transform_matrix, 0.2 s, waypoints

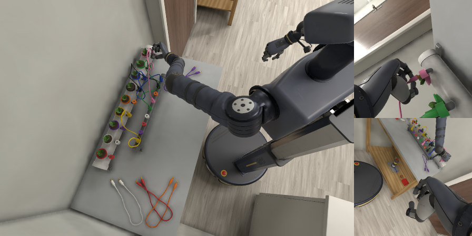R 308 -280 139, 0 0 -100, 34 94 0, 12, tips 18 28 107, 18 66 108, 6 44 74, -10 41 66, -21 39 60. L 758 251 129, 63 76 -17, -77 64 0, 1, tips 17 -35 106, 19 -57 108, 7 -45 62, -10 -43 56, -22 -42 51. Base. Camera -9 483 1106, 30 -13 -94, -54 -84 -5
right matrix: -0.939 0.344 0.004 0.308 0.344 0.939 -0.002 -0.280 -0.004 -0.001 -1.000 0.139; gripper: 0.012; thumb: 0.018 0.028 0.107; index: 0.018 0.066 0.108; middle: 0.006 0.044 0.074; ring: -0.010 0.041 0.066; little: -0.021 0.039 0.060
left matrix: -0.106 -0.766 0.634 0.758 -0.131 0.642 0.755 0.251 -0.986 -0.003 -0.168 0.129; gripper: 0.001; thumb: 0.017 -0.035 0.106; index: 0.019 -0.057 0.108; middle: 0.007 -0.045 0.062; ring: -0.010 -0.043 0.056; little: -0.022 -0.042 0.051
base: 0.000 0.000 0.000

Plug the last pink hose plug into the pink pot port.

right matrix: -0.939 0.343 0.006 0.308 0.343 0.939 -0.005 -0.280 -0.008 -0.002 -1.000 0.140; gripper: 0.011; index: 0.018 0.065 0.108; ring: -0.010 0.041 0.065
left matrix: -0.109 -0.764 0.635 0.756 -0.134 0.645 0.753 0.250 -0.985 -0.004 -0.173 0.123; gripper: 0.000; thumb: 0.020 -0.051 0.097; index: 0.023 -0.040 0.096; ring: -0.010 -0.043 0.055; little: -0.021 -0.041 0.052
base: 0.000 0.000 -0.001
